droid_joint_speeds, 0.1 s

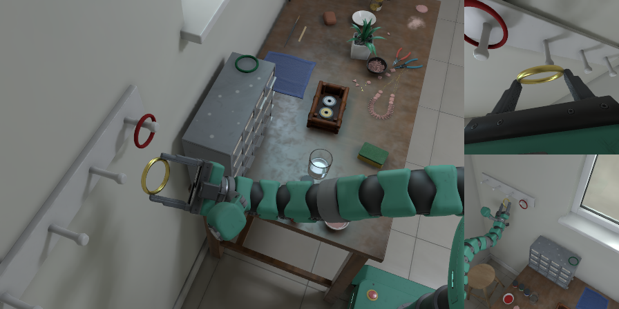R joints 0 16 -16 21 12 -23 -25, 845 250 1337, 84 33 43, -4 83 -56, 78. Torso joints 399. Camera 534 576 2069, 23 -50 -84, -92 -38 -2

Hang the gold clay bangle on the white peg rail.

[0.10, 0.17, -0.02, -0.22, -0.11, -0.04, -0.17, 0.32, 0.000]
